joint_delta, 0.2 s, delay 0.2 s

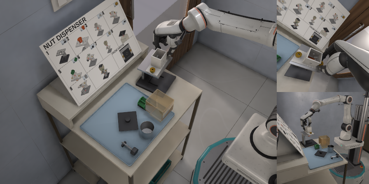R joints -3 -1 103 -16 48 -8, 637 47 160, 0 0 -100, 100 0 0, 5, tips 13 47 176, 29 84 178, 9 63 98, -14 59 88, -31 58 79. Torso joints 325. Camera 114 838 1138, 38 -45 -81, -76 -65 0

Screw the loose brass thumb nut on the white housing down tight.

R500500499499501500501t509497500i494503500m500500501r500500500l501500500
